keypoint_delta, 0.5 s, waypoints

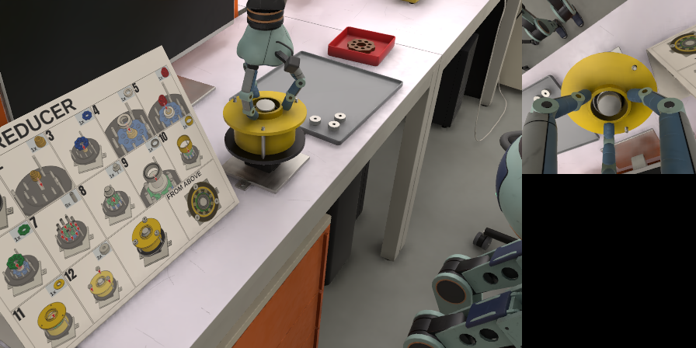R 7 515 870, 0 100 0, -100 0 4, 60, tips 0 -37 146, 33 19 146, -33 19 146. Base. Camera 657, 0 61 79, 100 0 0

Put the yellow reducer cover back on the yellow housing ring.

R500494499484499502514499502t500511497i486492496m514492496 B500500500
